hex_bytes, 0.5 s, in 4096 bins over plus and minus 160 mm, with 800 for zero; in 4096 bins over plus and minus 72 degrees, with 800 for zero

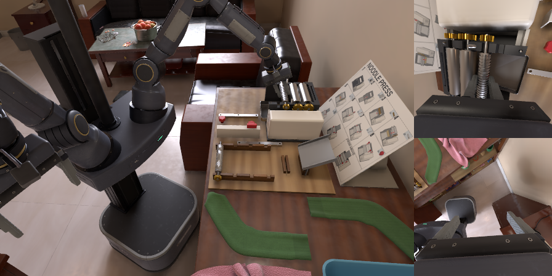R -315 392 256, 0 100 0, -52 0 -86, 110. L 288 650 933, 40 91 -4, -91 41 9, 25. Base. Camera 786, -4 69 72, 100 6 0

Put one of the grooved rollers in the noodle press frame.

7FE80580180080080000080982F85F800800800E18800800800
